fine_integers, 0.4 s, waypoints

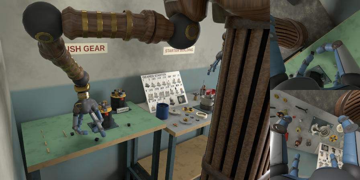R 390 -635 1060, 0 0 -100, 44 90 0, 195, tips 0 -110 179, 109 0 179, 0 109 179, -109 0 179. L 415 472 865, -27 -2 -96, -6 100 0, 21, tips 0 20 163, 146 0 157, 0 -20 163, -146 0 158. Base. Camera -393 791 1373, 77 -56 -31, -58 -81 3
38967,-63530,106047,7168,30577,-11,19540,0,-10964,17891,10943,2,17897,4,10944,17897,-10942,3,17897,41483,47212,86496,870,-28613,100,2072,0,1987,16325,14583,1,15717,2,-2045,16318,-14587,-3,15775,0,0,0

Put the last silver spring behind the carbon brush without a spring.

38951,-63571,106027,7169,30581,14,19540,0,-10955,17894,10935,2,17900,4,10935,17900,-10935,3,17900,48352,47682,88211,7002,-29476,-275,2063,0,1992,16320,14587,1,15711,1,-2055,16332,-14586,-3,15787,-4,0,-4
